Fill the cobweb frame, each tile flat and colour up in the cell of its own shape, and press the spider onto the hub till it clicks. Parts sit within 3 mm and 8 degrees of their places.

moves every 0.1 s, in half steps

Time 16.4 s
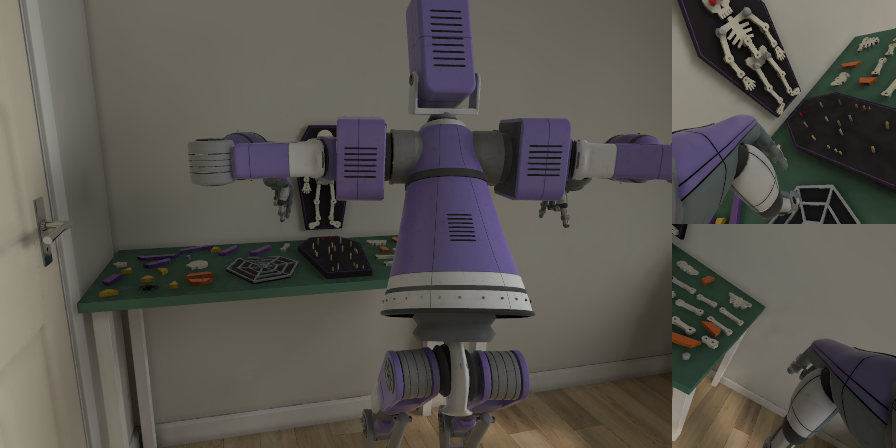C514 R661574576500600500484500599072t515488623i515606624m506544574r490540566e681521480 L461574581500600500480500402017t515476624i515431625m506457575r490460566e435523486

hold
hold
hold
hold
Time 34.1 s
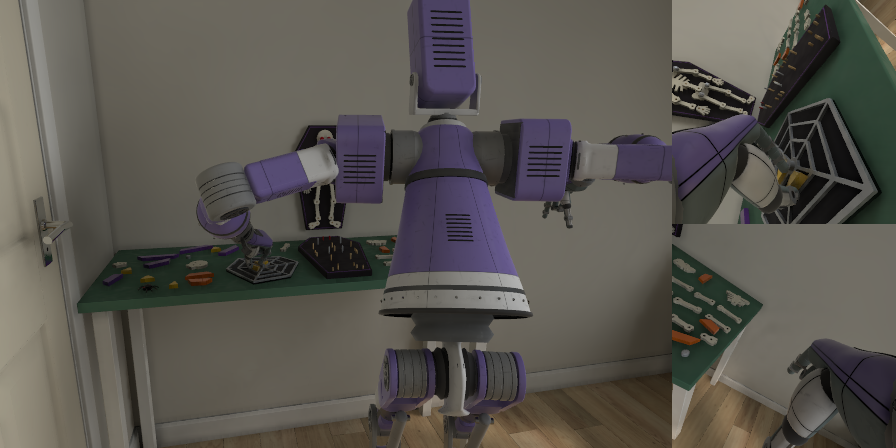C514 R663574574500600500487500599072t515488623i515606624m506544574r490540566e680521478 L441606566476586545429516432011t515471625i515435625m507456565r490457557e448538464

L512498512m500502504r500501505
L507496508m500502504r500501505
L501488507i500499501m499501503r500501505
L491480509
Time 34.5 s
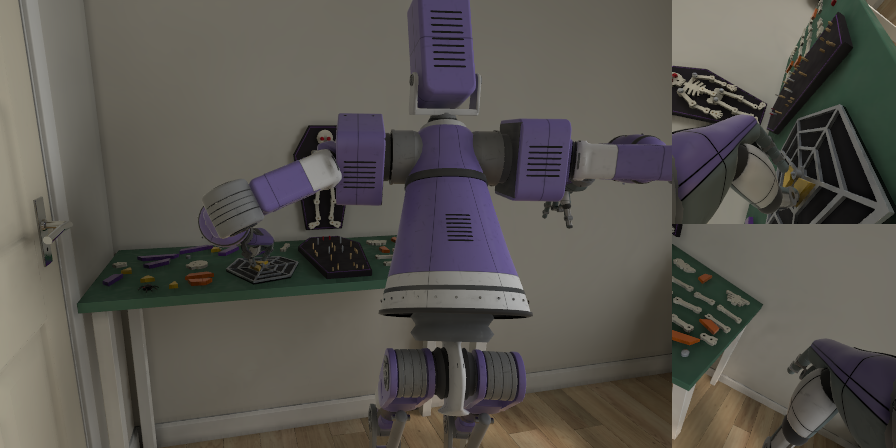C514 R663574575500600500487500599072t515488623i515606624m506544574r490540566e680521478 L443604568481585550429523433010t515472625i515434625m507458570r490459564e450543464

L484474517m500500502
L484480515r500500501
L494492508m500499502
L499498502
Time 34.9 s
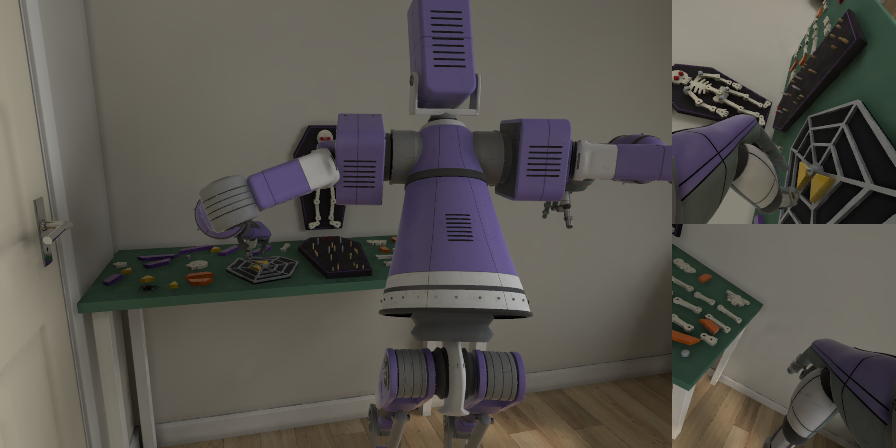C514 R663574575500600500487500599072t515488623i515606624m506544574r490540566e680521478 L440601571481585550429523433011t515472625i516434626m507458572r490460566e448541466

hold
Li499501500m500499502
L492498499498496499500t500502500i499499500
L485496495498492499500
